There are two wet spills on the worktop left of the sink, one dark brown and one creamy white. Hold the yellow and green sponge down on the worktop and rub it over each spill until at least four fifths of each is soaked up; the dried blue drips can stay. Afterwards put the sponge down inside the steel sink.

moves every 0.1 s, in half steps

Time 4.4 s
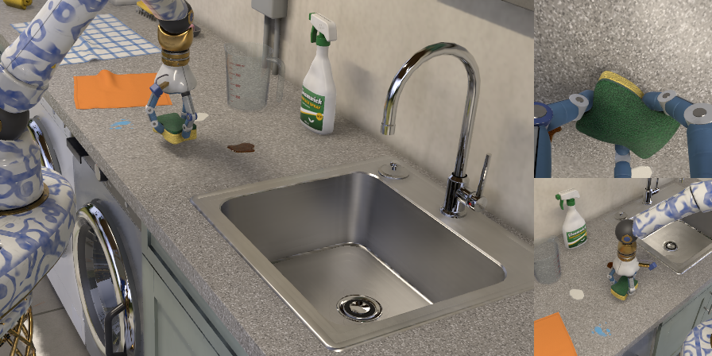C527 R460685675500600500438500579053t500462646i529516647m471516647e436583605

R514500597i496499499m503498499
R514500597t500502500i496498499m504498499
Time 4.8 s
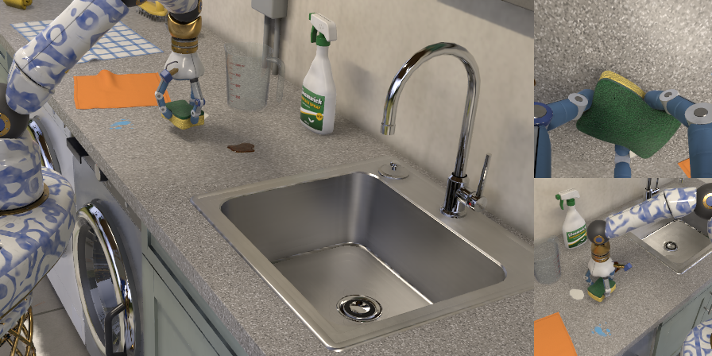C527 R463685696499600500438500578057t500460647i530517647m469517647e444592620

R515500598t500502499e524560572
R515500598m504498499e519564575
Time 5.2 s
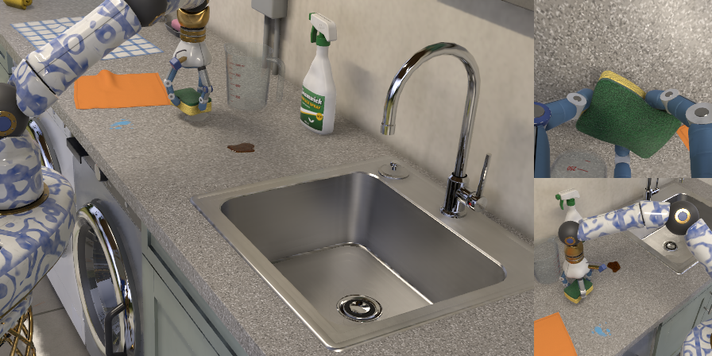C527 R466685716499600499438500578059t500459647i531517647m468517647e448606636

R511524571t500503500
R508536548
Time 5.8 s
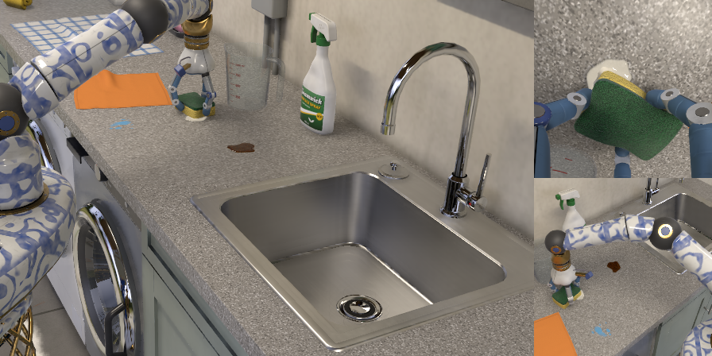C527 R467693725500600500438500578060t500459647i532517647m468518647e447618647

hold
hold
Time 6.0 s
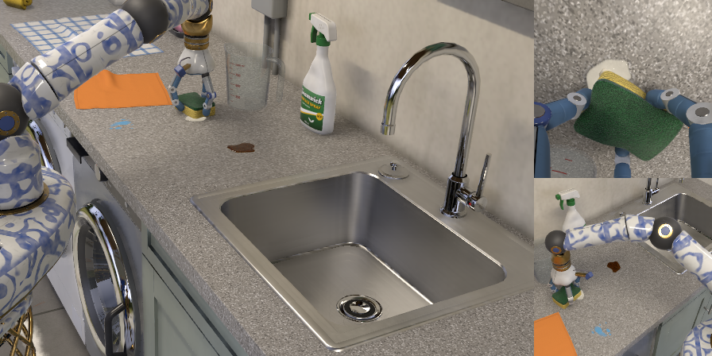C527 R467693725500600500438500578060t500459647i532517647m468518647e447618647

R509502489
R522502477
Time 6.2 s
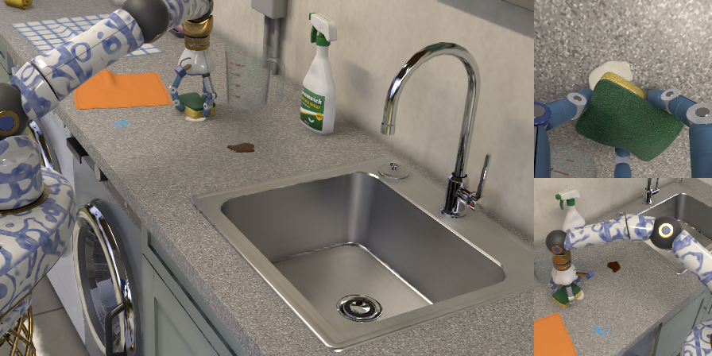C527 R468693724500600500438500578060t500459647i532518647m468518647e447617646

R539502465
R547502458
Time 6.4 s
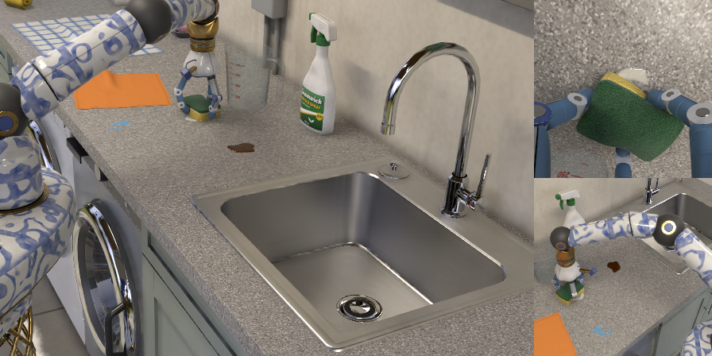C527 R472693720500600501438500578060t500460647i532518647m468519647e449617644

R542502462
R528502469
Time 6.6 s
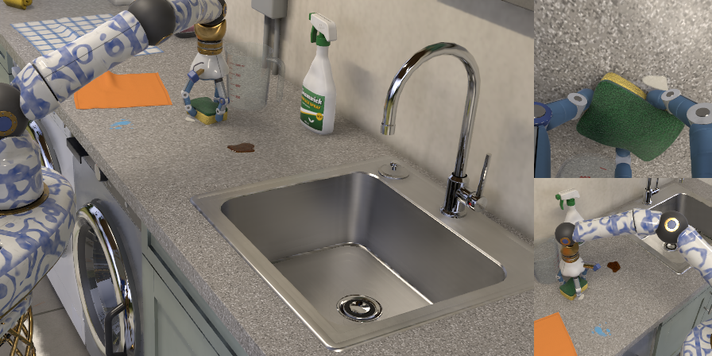C527 R476693717500600501438499578060t500460647i532518647m468519647e451617641

R502502481
R479502494
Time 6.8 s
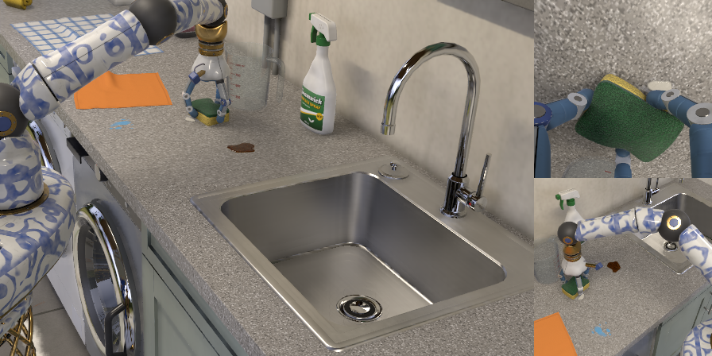C527 R476693715500600501438500578060t500460647i531518647m468518647e452616639

R457502506
R440500513
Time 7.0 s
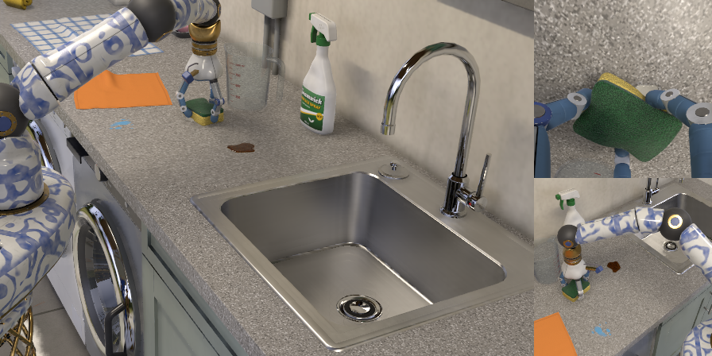C527 R471693716500600500438500579060t500459647i531517647m467517647e451614638

R443502513
R458502504
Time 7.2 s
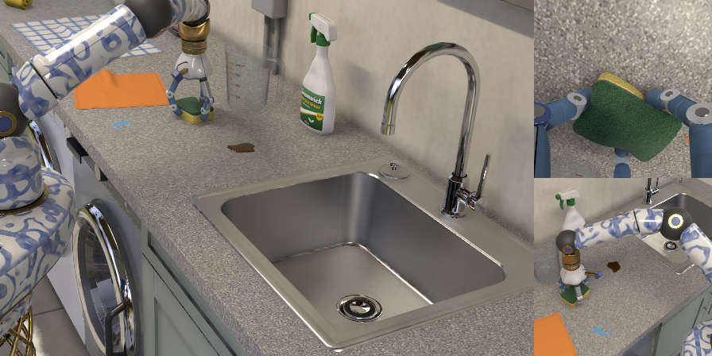C527 R465693717501600500438500578060t500459647i531517647m467517647e450613639

R485502490e495486493
R511502478
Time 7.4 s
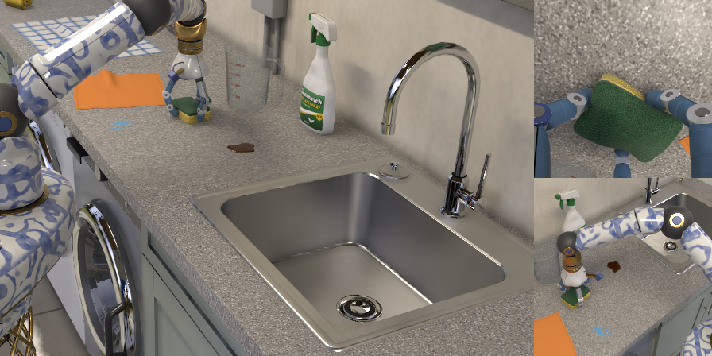C527 R464693716500600501438500578060t500459647i531518647m468518647e449611639

R534500465
R547502458
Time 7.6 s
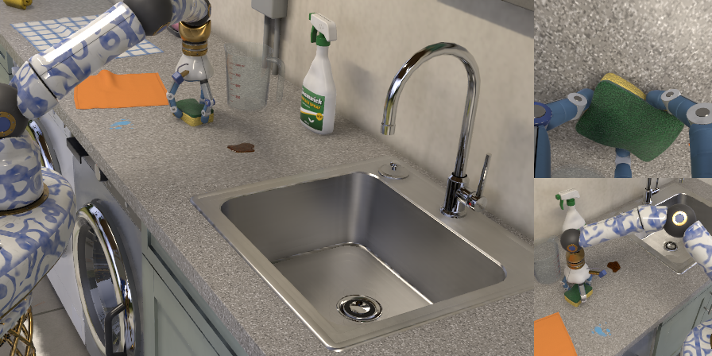C527 R468693713500600501438500578060t500460647i531518647m468519647e450610636

R543502460
R531500468
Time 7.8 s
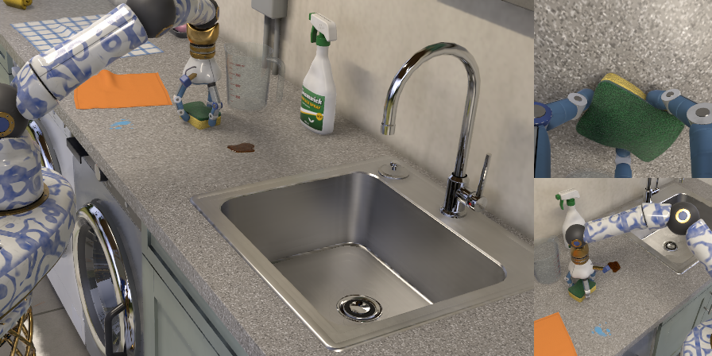C527 R472693709500600501438500578060t500460647i532518647m468519647e452610633

R518490478
R510480485
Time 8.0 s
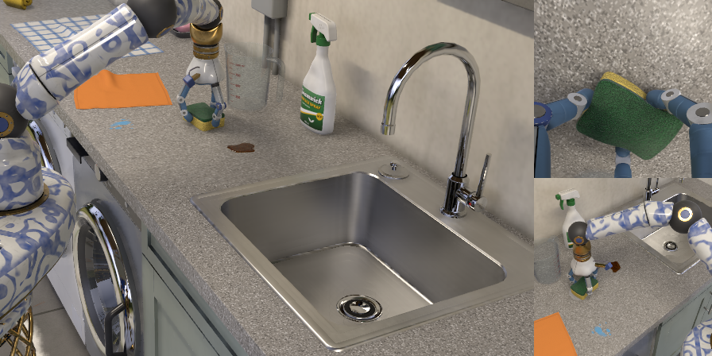C527 R474692707500600501438500578060t500459647i532518647m468518647e453610631

R516472477
R528472463i495498499
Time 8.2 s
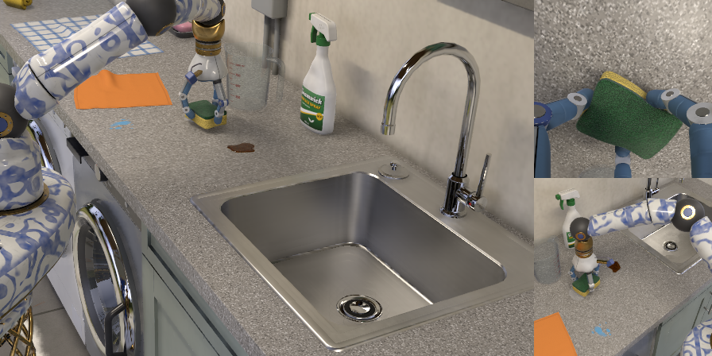C527 R476689704500600500438500578060t500459647i532518647m468518647e453608629

R539482446
R546492434
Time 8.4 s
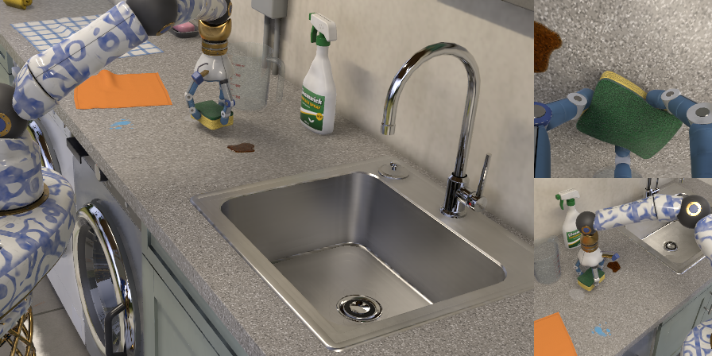C527 R480687698500600501438500578060t500459647i532518647m468518647e454607625

R551498428
R551504431e508492455
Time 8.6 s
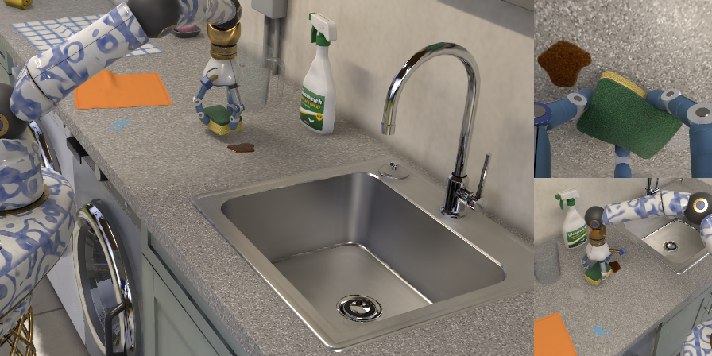C527 R486687691500600501438499578060t500459647i532518647m468518647e455606619

R540516445
R527526460
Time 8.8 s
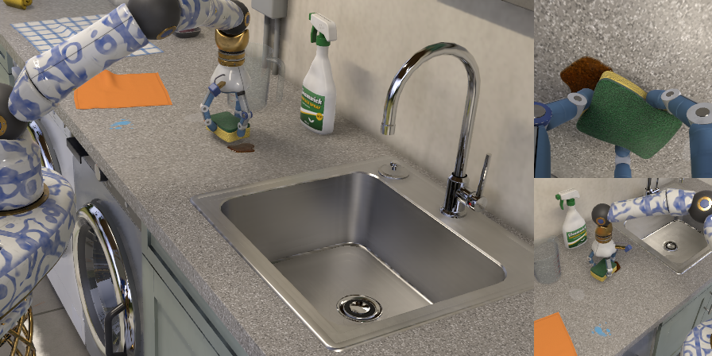C527 R490689686500600501438500578060t500459647i532518647m468518647e456605615

R515526479
R506522489
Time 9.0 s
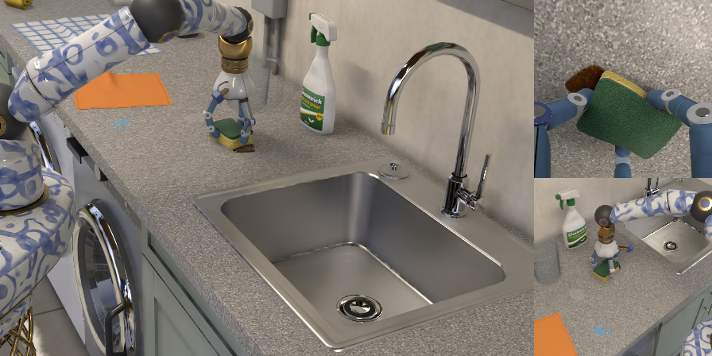C527 R491692684500600501438500578060t500459647i532518647m468518647e457606613

R505512484
R508506468
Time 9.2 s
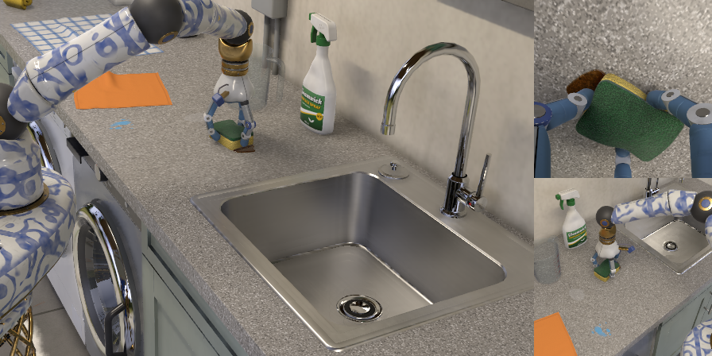C527 R492693682500600501438500578060t500460647i531519647m468519647e457606612

R506502448
R502502437
